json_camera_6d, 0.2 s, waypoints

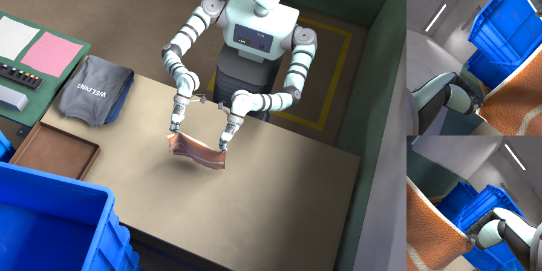R -112 -17 1660, -17 72 67, -33 60 -73, 0, tips 12 34 103, 18 40 105, 4 34 103. L 74 52 1631, -17 72 67, 33 -60 73, 0, tips 12 -30 104, 17 -34 102, 3 -39 106. Base. Camera 2671, 5 -47 -88
{"right": {"position": [-0.112, -0.017, 1.660], "rotation": [0.927, 0.348, -0.137, -0.332, 0.596, -0.731], "gripper": 0.000, "thumb": [0.012, 0.034, 0.103], "index": [0.018, 0.040, 0.105], "middle": [0.004, 0.034, 0.103]}, "left": {"position": [0.074, 0.052, 1.631], "rotation": [-0.928, -0.347, 0.133, 0.329, -0.599, 0.730], "gripper": 0.000, "thumb": [0.012, -0.030, 0.104], "index": [0.017, -0.034, 0.102], "middle": [0.003, -0.039, 0.106]}, "base": [0.000, 0.000, 0.000]}

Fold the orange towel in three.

{"right": {"position": [-0.110, -0.019, 1.659], "rotation": [0.928, 0.348, -0.137, -0.331, 0.595, -0.732], "gripper": 0.000, "thumb": [0.016, 0.058, 0.090], "index": [0.015, 0.020, 0.093], "middle": [0.005, 0.029, 0.100]}, "left": {"position": [0.076, 0.049, 1.631], "rotation": [-0.928, -0.348, 0.132, 0.328, -0.599, 0.730], "gripper": 0.000, "thumb": [0.017, -0.057, 0.091], "index": [0.015, -0.020, 0.094], "middle": [0.004, -0.029, 0.100]}, "base": [-0.001, 0.000, 0.000]}
